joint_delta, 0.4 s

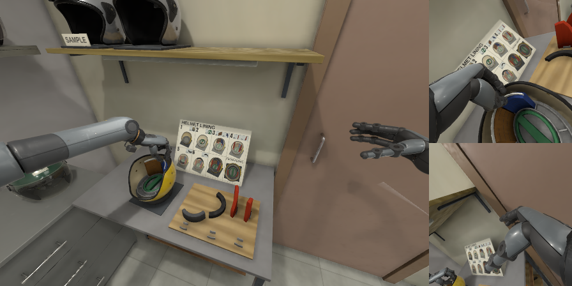R joints -8 39 48 131 89 -64 58, 477 -394 383, 46 86 -23, 89 -45 10, 96, tips 17 -13 122, 29 106 123, 6 107 125, -18 107 121. L joints 77 69 -77 88 114 -42 -26, 678 204 172, 6 -8 -99, -62 78 -10, 6, tips 17 -34 124, 24 -57 124, 6 -55 125, -13 -41 66. Torso joints 577. Base. Camera 139 -2 607, 83 -2 -55, -2 -100 0

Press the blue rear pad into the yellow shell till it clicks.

R501501498499499501500500 L490497499500496509496494t500496500i500504500m500503500r500500500 B500500500
